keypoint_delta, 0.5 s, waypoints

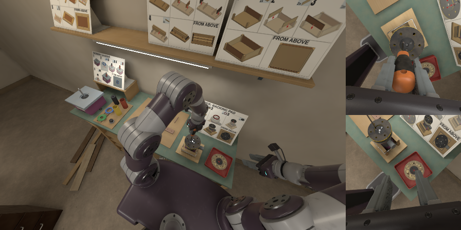R 381 595 171, -29 82 49, 87 1 50, 44. L 133 650 368, 0 100 1, 92 -1 40, 33. Base. Camera 975, 0 80 61, 100 0 0

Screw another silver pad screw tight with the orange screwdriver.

R500500500 L498493501460500496541500500 B500500500
